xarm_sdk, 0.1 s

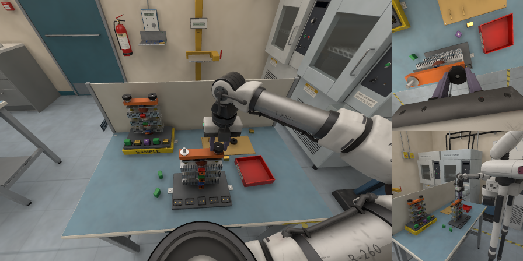R 585 -40 254, 0 1 -100, 13 -99 -1, 36. Base. Camera 252 8 645, 72 7 -69, 9 -100 0
arm.set_servo_cartesian([584.8, -39.7, 253.5, -179.7, 0.0, 7.7])
arm.set_gripper_position(282)
base.move(0.0, 0.0, 0.0)

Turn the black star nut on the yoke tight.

arm.set_servo_cartesian([583.9, -39.8, 253.5, -179.7, 0.5, 3.7])
arm.set_gripper_position(252)
base.move(0.0, -0.1, 0.0)
